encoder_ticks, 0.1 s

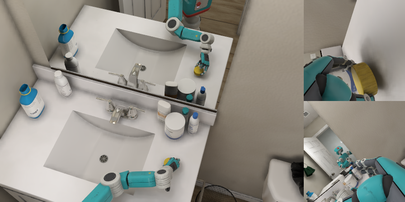R joints 60 42 -11 105 -74 54 -109, 368 -94 1174, -19 98 12, 98 19 2, 63, tips 10 -8 81, 14 69 82, 3 70 83, -8 70 80, -19 69 68. L joints 67 35 -50 78 14 -84 14, 484 258 912, 1 62 -78, -100 0 -1, 44, tips 10 -5 82, 16 -58 83, 4 -59 83, -7 -27 38, -14 -27 34. Torso joints 313. Camera 175 -202 2290, 24 48 -84, 89 -45 -1
2732,2526,1924,3246,1211,2668,809,63,10,-8,81,14,69,82,3,70,83,-8,70,80,-19,69,68,2814,2448,1475,2938,2204,1088,2206,44,10,-5,82,16,-58,83,4,-59,83,-7,-27,38,-14,-27,34,313

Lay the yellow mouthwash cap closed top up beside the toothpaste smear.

2732,2526,1924,3246,1211,2668,809,63,10,-8,81,14,69,82,3,70,83,-8,70,80,-19,69,68,2808,2445,1457,2936,2183,1090,2201,29,11,-21,81,15,-50,83,4,-50,82,-7,-27,38,-14,-27,34,313
